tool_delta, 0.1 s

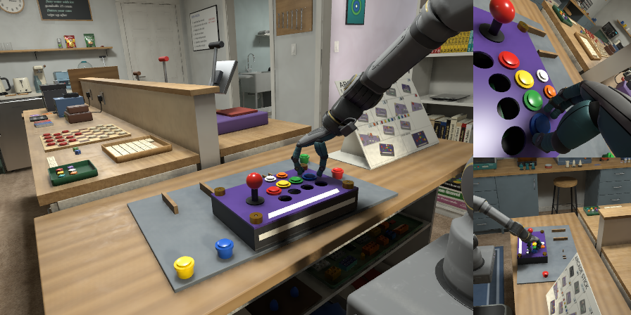R 160 271 683, -1 100 0, -86 -1 52, 32, tips 13 17 105, 20 61 106, 5 61 106. Base. Camera 358, -2 31 95, 100 6 0

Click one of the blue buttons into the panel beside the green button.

R500500496500500500491t500505500i500494500m500494500 B500500500
